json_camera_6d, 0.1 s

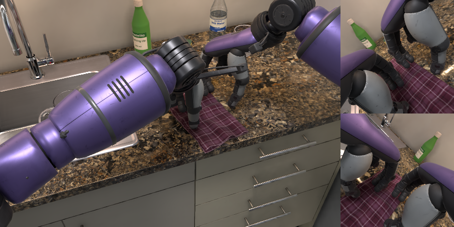R 152 -61 1043, -3 80 60, -70 -45 56, 70, tips 26 34 218, 41 130 219, 11 130 219, -17 70 116, -37 69 104. L 59 1 1017, 16 71 69, 21 66 -73, 48, tips 26 -46 217, 41 -117 219, 11 -124 218, -18 -71 113, -37 -69 102. Camera 713, -4 -74 -67
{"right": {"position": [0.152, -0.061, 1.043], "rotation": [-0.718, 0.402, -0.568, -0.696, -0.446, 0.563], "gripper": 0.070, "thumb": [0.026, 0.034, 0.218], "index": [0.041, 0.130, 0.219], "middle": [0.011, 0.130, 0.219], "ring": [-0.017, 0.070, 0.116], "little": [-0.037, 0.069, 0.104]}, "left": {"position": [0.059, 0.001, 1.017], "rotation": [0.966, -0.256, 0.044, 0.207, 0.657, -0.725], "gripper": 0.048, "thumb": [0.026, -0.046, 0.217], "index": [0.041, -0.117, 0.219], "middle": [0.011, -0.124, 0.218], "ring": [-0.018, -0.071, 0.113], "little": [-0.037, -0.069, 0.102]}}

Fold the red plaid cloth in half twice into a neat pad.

{"right": {"position": [0.151, -0.060, 1.041], "rotation": [-0.701, 0.407, -0.585, -0.712, -0.437, 0.549], "gripper": 0.070, "thumb": [0.026, 0.034, 0.218], "index": [0.041, 0.130, 0.219], "middle": [0.011, 0.130, 0.219], "ring": [-0.017, 0.070, 0.115], "little": [-0.037, 0.069, 0.104]}, "left": {"position": [0.061, 0.007, 1.016], "rotation": [0.962, -0.264, 0.065, 0.226, 0.645, -0.730], "gripper": 0.030, "thumb": [0.027, -0.058, 0.214], "index": [0.041, -0.113, 0.218], "middle": [0.011, -0.118, 0.217], "ring": [-0.018, -0.071, 0.108], "little": [-0.036, -0.070, 0.098]}}
